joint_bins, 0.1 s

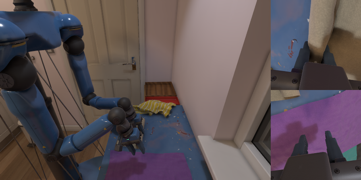R joints -13 -4 126 -7 -101 -74, 454 -158 915, 37 -4 -93, 92 -9 37, 40. L joints -31 -2 110 -9 -89 -66, 455 35 844, 37 -3 -93, -92 9 -37, 27. Torso joints 685. Base. Camera 494 -612 1504, -7 87 -48, 100 6 -5

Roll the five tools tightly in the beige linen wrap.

128 128 128 128 128 128 109 126 124 130 123 137 131 69 128 128 128 128
